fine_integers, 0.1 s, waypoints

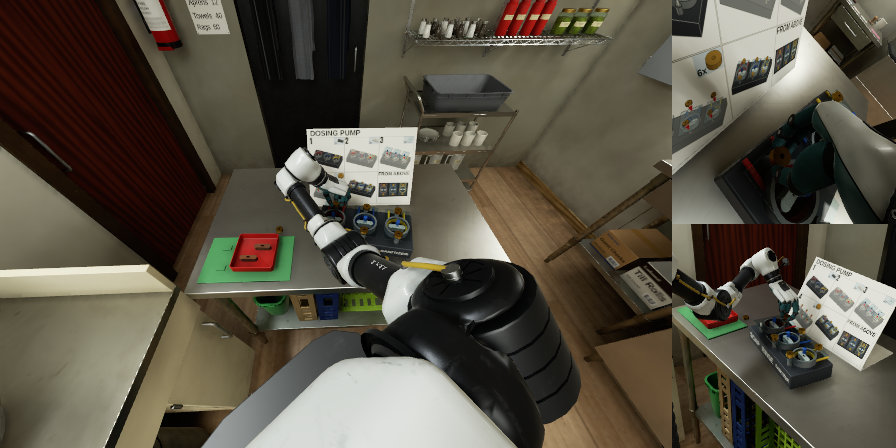R 501 -430 104, 0 0 -100, -43 -90 0, 17, tips 11 31 124, 25 62 125, 6 64 125, -10 43 56, -22 42 51. Base. Head -40 50. Camera 52 -53 682, 49 -41 -77, -64 -77 0
50145,-42978,10389,-30610,6950,-9,1739,1055,3057,12406,2481,6161,12479,566,6431,12511,-999,4267,5603,-2168,4197,5075,0,0,0,-6980,8715

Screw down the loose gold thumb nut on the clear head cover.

50095,-43038,10787,-30603,7004,18,2848,1019,2139,12374,2464,7012,12486,547,7352,12529,-1049,4220,5649,-2103,4118,5134,-3,35,1,-6862,8732
